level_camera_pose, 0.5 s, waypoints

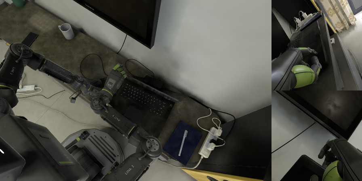R -78 782 424, 36 65 67, 30 -76 58, 25, tips 16 19 106, 17 74 108, 6 44 74, -10 40 66, -21 39 59. L -196 1024 332, 23 97 -10, -90 25 37, 0, tips 33 -78 95, 29 -112 121, 5 -40 64, -10 -38 58, -22 -37 55. Camera 1029, 0 93 38, 100 0 0
R480696356536565567530424558025t500500500i500500500m500500500r500500500l500500500 L451756333523597490410525537000t500500500i500500500m500500500r500500500l500500500

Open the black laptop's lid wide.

R479696357536565567530424557025t501501500 L448758334519598492410521537000i495529505l500500501
